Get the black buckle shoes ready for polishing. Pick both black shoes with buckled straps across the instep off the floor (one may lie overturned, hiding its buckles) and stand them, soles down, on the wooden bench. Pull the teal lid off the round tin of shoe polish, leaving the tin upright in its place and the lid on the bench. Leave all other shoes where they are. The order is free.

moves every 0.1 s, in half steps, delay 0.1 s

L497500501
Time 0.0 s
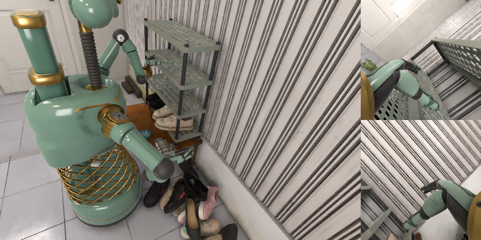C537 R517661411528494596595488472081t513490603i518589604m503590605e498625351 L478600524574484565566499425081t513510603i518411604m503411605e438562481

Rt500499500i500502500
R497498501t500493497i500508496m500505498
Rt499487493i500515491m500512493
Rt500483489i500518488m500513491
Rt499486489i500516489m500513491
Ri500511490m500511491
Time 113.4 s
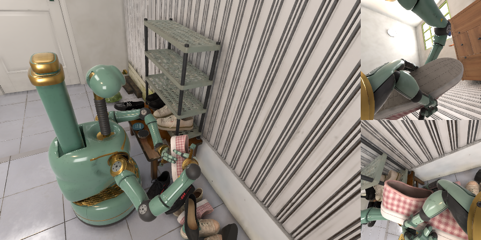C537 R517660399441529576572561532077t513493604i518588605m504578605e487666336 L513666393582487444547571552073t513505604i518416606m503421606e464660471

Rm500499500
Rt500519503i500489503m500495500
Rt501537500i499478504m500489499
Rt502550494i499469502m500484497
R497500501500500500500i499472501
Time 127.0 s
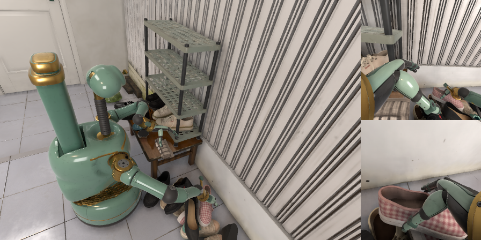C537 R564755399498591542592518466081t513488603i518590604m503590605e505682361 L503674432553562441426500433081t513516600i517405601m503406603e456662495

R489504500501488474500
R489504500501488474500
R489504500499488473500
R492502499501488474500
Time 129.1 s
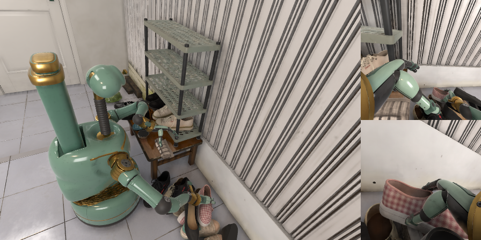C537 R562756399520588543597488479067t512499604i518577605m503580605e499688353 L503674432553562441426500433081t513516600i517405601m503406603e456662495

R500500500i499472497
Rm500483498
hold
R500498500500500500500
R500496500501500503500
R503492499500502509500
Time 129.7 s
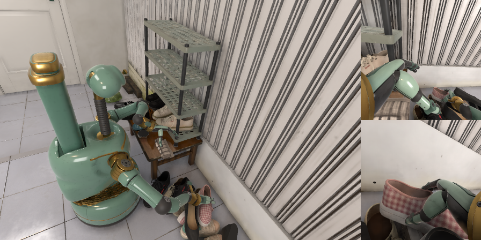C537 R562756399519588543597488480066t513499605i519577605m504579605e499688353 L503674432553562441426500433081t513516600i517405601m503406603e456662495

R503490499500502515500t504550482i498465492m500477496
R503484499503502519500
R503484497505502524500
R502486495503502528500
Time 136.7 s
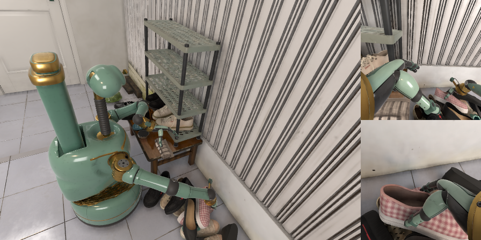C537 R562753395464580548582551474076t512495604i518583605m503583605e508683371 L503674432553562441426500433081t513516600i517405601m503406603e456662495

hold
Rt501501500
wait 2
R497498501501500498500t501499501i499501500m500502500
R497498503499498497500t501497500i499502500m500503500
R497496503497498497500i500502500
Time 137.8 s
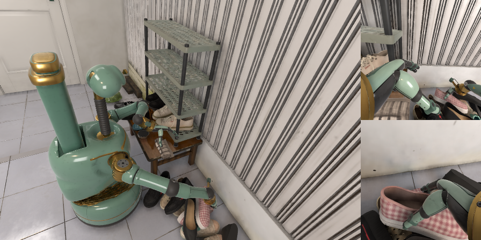C537 R562752396467582546584548475081t513491604i518587605m503587606e508681369 L503674432553562441426500433081t513516600i517405601m503406603e456662495

R496494505489492482500t500497498i500504498m500504498
R497492507488490479500t500497498
R496494509487490481500t499496498i500504498m500504498
R496494509487490481500t501496498i500505497
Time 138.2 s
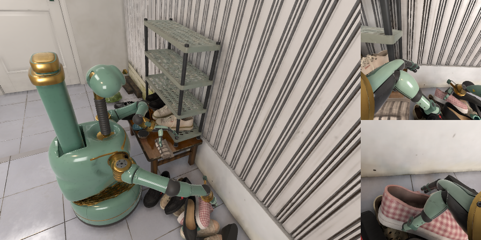C537 R562752396475590537591535477081t513488602i518589604m503592604e508676366 L503674432553562441426500433081t513516600i517405601m503406603e456662495

R496494509488490479500t501497499i500506497m500503499
R495492511488490479500t500497499i500506497m500502499
R493492510486490478500t500497498i500506496m500503498
R491492509486488478500t500498499
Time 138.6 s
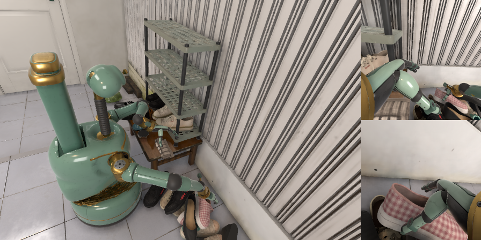C537 R561751398487596526597518481081t514484601i517591603m503595603e508669369 L503674432553562441426500433081t513516600i517405601m503406603e456662495

R491494511486488478500t499498498i500506496
R490494513487490476500t500498499m500501499
R492492512487490476500t499499500
R492492512488490477500
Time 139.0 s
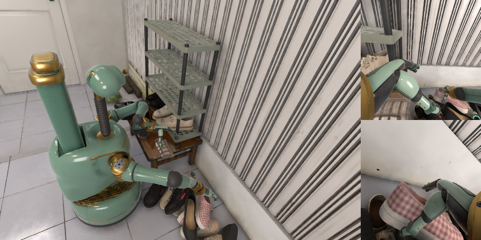C537 R560750400502599515599500489081t513482599i517594602m503597601e508667369 L503674432553562441426500433081t513516600i517405601m503406603e456662495

R492496512489490480500
R491496511489490482500
R491498509490492484500
R495498506493496490500
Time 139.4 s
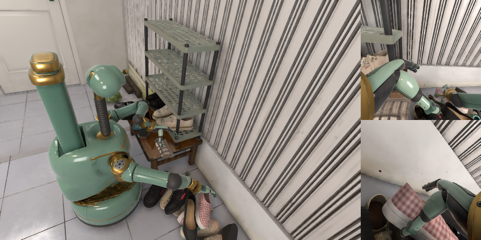C537 R559749402516598507599484497081t512482599i517595602m503598601e508668368 L503674432553562441426500433081t513516600i517405601m503406603e456662495

hold
hold
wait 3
R501500498
hold
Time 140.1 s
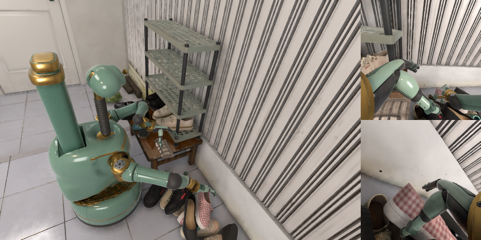C537 R559749403518598505598482498081t512482599i517595602m503598601e508669369 L503674432553562441426500433081t513516600i517405601m503406603e456662495

hold
R500498500
hold
hold
hold
Ri501503498
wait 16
Ri500503498
hold
hold
Ri500502498
Ri500502498
Ri500503497
hold
hold
hold
hold
hold
hold
hold
hold
hold
hold
hold
hold
hold
Ri500503498
hold
Ri500502498
Ri500502498
Ri500502498
Ri500503497
Ri500504497
Ri500504497
hold
hold
hold
hold
hold
hold
hold
hold
hold
hold
hold
hold
hold
R496506500500498500500t500501500i501501499m500499501
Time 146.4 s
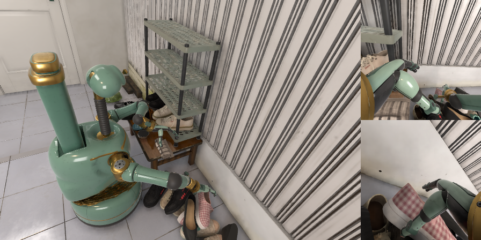C537 R559749403518598505598482498081t512482599i517595601m503598601e508669369 L503674432553562441426500433081t513516600i517405601m503406603e456662495

R492516499i501501499
R490522498499498502500
R490522498i500503498
R490520498499498502500i500503498
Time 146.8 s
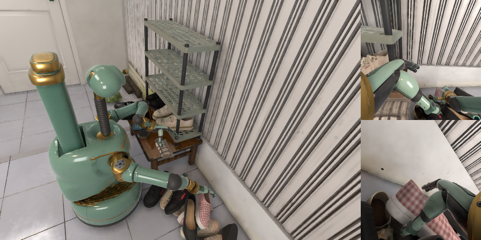C537 R558752403518598505598482499081t513483600i518593602m503597601e509671369 L503674432553562441426500433081t513516600i517405601m503406603e456662495

R492516499i500503498
R496510500i500503498
Ri500506497
Ri500503498
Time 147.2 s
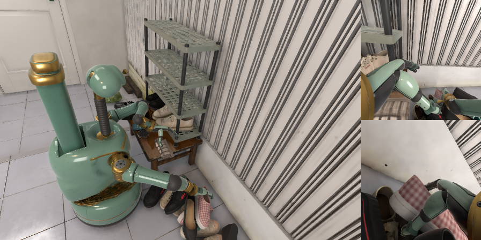C537 R556756402517598505599483500081t512483600i518593602m503597601e509673370 L503674432553562441426500433081t513516600i517405601m503406603e456662495

Ri500502498
Ri500503498
hold
R498500499t500502501i500500499m500498501
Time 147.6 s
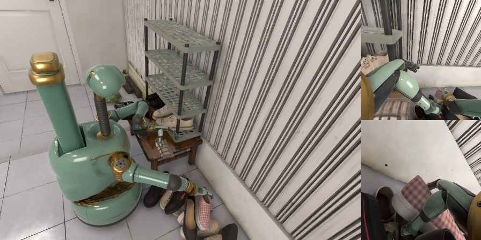C537 R556756402517598505599483500081t513483600i518594602m503597601e509673370 L503674432553562441426500433081t513516600i517405601m503406603e456662495

R499508497i500500499
R502516496t500503502i500498500m500497502
R503510499t500504501i500493503m500499500
R504500500t500503501i500500499m500498501
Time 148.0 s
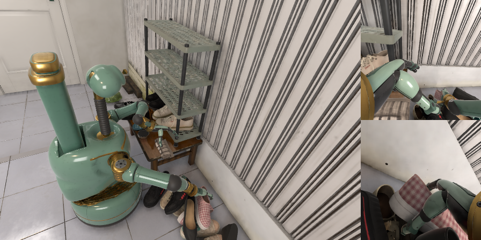C537 R556758402517598505599483500081t512484600i517592603m503595603e509675370 L503674432553562441426500433081t513516600i517405601m503406603e456662495

R504494500
R503492499t500503502i501504498
R503492499t500503501i500498501
R503494499t500508502i500493503m500498500
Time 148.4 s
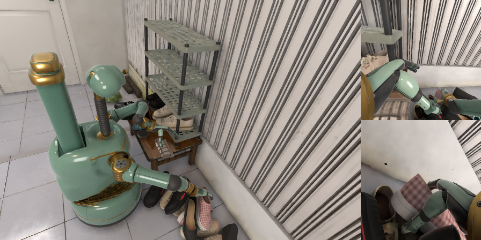C537 R557757402517598505599483500081t513486601i518591602m503593604e509674371 L503674432553562441426500433081t513516600i517405601m503406603e456662495

R504494502t500500499i500501500m501500500
R504492500t500498499m500501500
R504492500i500503498m500501500
R504494500t500499500i500501499
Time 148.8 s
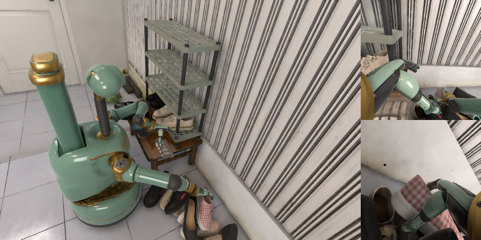C537 R558756402517598505599483500081t513487601i518591603m504592604e509673371 L503674432553562441426500433081t513516600i517405601m503406603e456662495

R502496501
hold
hold
R502498496506504501500t500502501i500498501m500498501
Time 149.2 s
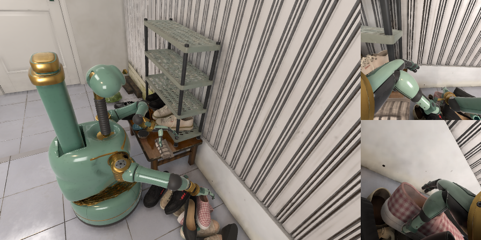C537 R559755402517598505599483500081t513486601i518592602m504593604e509673371 L503674432553562441426500433081t513516600i517405601m503406603e456662495

R502498495513506499500t500507502i500496501
R503498493516506498500t500522504i500488503m500492501
R503498493516506498500t500527503i500484503m500490501
R502498495516506498500t501536501i499477504m500484501
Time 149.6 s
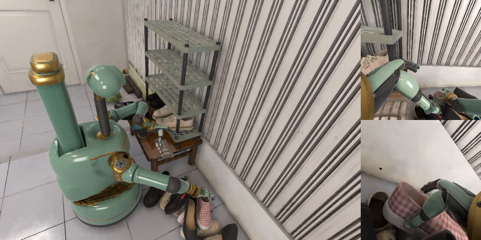C537 R560755401517598514598483495074t513499605i518584605m504587605e508674368 L503674432553562441426500433081t513516600i517405601m503406603e456662495

R502500495516508498500t500489499i500505500m500501500
R501500492519508497500t500481498i500509499
R500502491522510499500t500481497m500505500
R498500490524510500500t500493498i500501499m500501500
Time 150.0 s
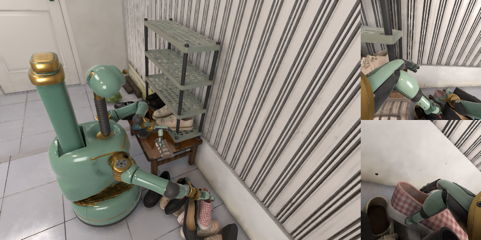C537 R560755400519595526598484487078t513495605i518586605m504585605e507676363 L503674432553562441426500433081t513516600i517405601m503406603e456662495

R498500490525510498500t500503500i500496500m500497500
R497502492525510498500t500512502i500495501m500496500
R496502494522510499500t500504501i500499500m500498500
R497500497513506499500
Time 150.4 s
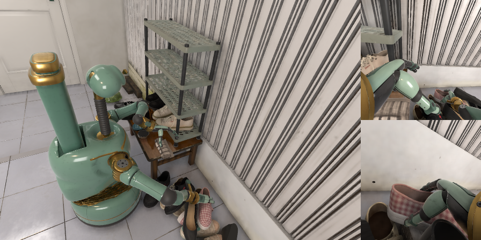C537 R560755399522588541596487476072t513498605i518582606m504582605e504680358 L503674432553562441426500433081t513516600i517405601m503406603e456662495

hold
hold
R501500498502500496500t500503500i500496500m500496500
R502500496501500494500t500504500i500495500m500495500
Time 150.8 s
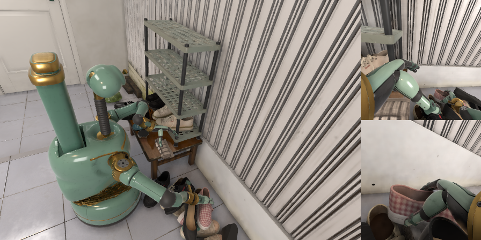C537 R560755398523586544596487474074t513496605i518583605m504583605e503681356 L503674432553562441426500433081t513516600i517405601m503406603e456662495

R502500496501502494500
R502500496502502495500m500499500
Rt500511501i500494501m500497500
Rt501521500i500487501m500494500
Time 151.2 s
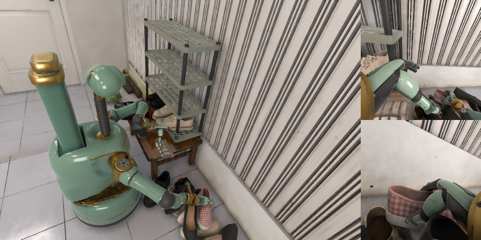C537 R561756398527585546595484473066t513500605i518578605m504579605e503683356 L503674432553562441426500433081t513516600i517405601m503406603e456662495

Rm500493500
R500500500t501525499i499485500m500491500
Rt501526498i499485500
Rt501528496i499483499m500489499
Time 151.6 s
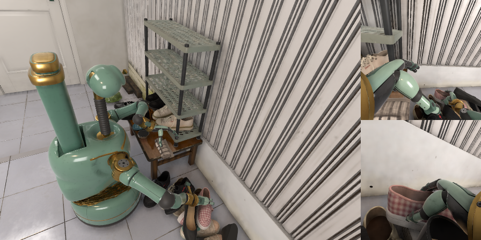C537 R561756398527585546595484473059t514504606i518574606m504578605e503683356 L503674432553562441426500433081t513516600i517405601m503406603e456662495

Rt500528496
hold
hold
R501496498501500503500
R501492498504502511500
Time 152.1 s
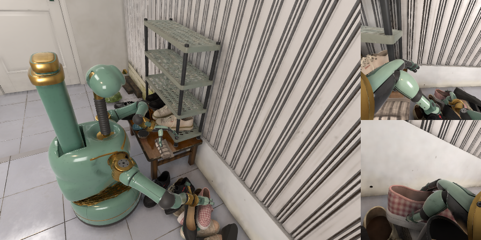C537 R561756398527585546595484473059t514504605i518574606m504577605e503683356 L503674432553562441426500433081t513516600i517405601m503406603e456662495

R503488499506502516500
R504486502508502521500
R505488504507500523500
R506492507505498524500
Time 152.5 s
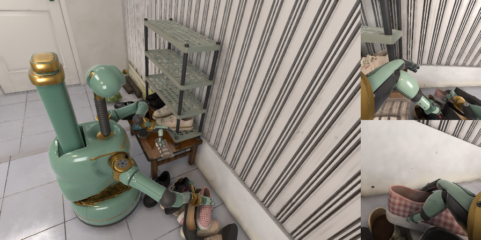C537 R561754398516585550596499472059t512504605i518574606m504577605e503679356 L503674432553562441426500433081t513516600i517405601m503406603e456662495

R506496505505498524500
R507496503505500524500
R505494502505500524500
R504492502505500524500
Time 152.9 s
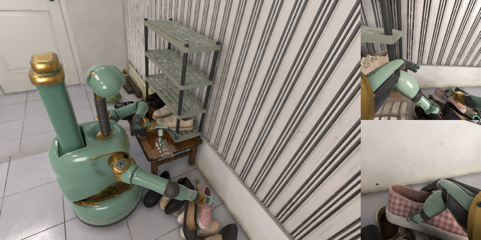C537 R562753399499585553595518473059t512504605i518574606m504577605e506674362 L503674432553562441426500433081t513516600i517405601m503406603e456662495

R502494501505500524500
R502496501505500524500t504528497
R502496501505500524500
R500496500505498524500
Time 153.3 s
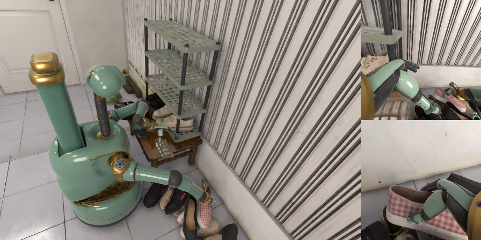C537 R563752399484581557590536475059t511504605i518574606m504578605e509671373 L503674432553562441426500433081t513516600i517405601m503406603e456662495

R498496499504498520500
R496498500502500514500
R496498500500500509500t505528496i499483499m499489499
R496498500
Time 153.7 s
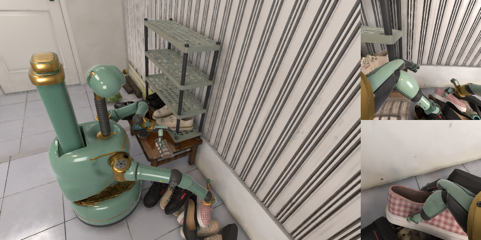C537 R562752399473576559585548477059t511504605i518574606m504577605e510675378 L503674432553562441426500433081t513516600i517405601m503406603e456662495

hold
hold
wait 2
Re499506488
Re498508479
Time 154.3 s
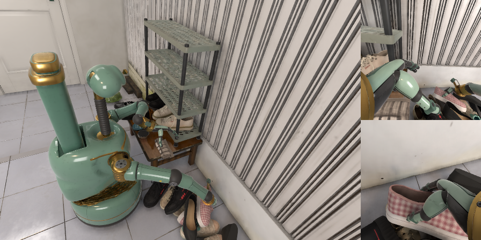C537 R562752399472576559584548477059t512505605i518574606m503577605e510675378 L503674432553562441426500433081t513516600i517405601m503406603e456662495

hold
Re499512482
hold
Re497512483
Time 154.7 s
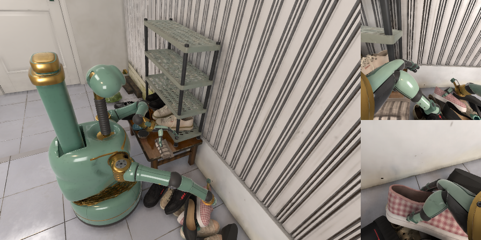C537 R562752399472576559584549477059t513505605i518574606m503577605e509676374 L503674432553562441426500433081t513516600i517405601m503406603e456662495

hold
R498498499500502504500
R496498498499500506500
R496498498499500508500
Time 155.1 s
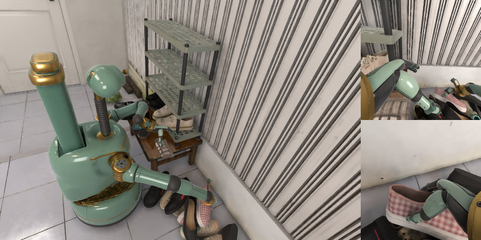C537 R562752399472576559584549477059t513504605i518574606m503577605e509677372 L503674432553562441426500433081t513516600i517405601m503406603e456662495

R496498498500500511500
R495498498500498511500
R495498498499498508500
R496498498499500508500
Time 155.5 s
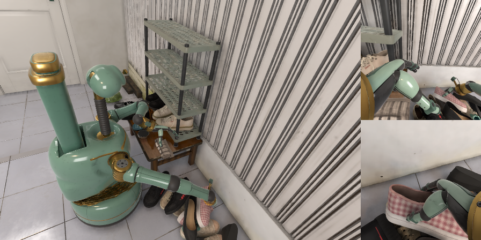C537 R562751399466574558581555477059t513504605i518574606m503577605e509681374 L503674432553562441426500433081t513516600i517405601m503406603e456662495

R494498499499500508500e489550526
R491498500499500506500e493532516
R491498500e501508503
R491498500499500502500e505492494
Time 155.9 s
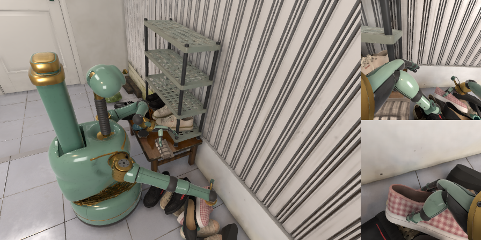C537 R561752398462572558578559478059t513504605i518574606m503577605e507689378 L503674432553562441426500433081t513516600i517405601m503406603e456662495

Re503488493
hold
hold
hold
